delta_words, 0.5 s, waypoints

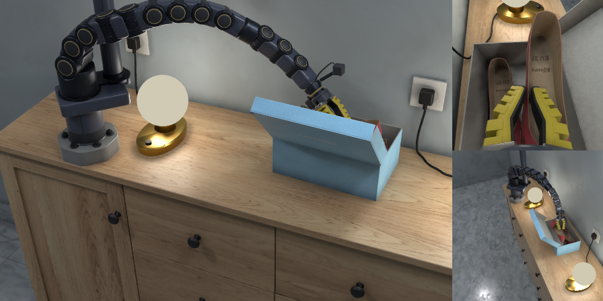R 254 903 1432, 61 63 -48, -62 2 -78, 3. Camera 1052, -2 57 82, 100 3 0

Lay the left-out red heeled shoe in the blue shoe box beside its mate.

R left 4 down 78 near 6 tipaway 1 ccw 1 tipleft 1 close 3
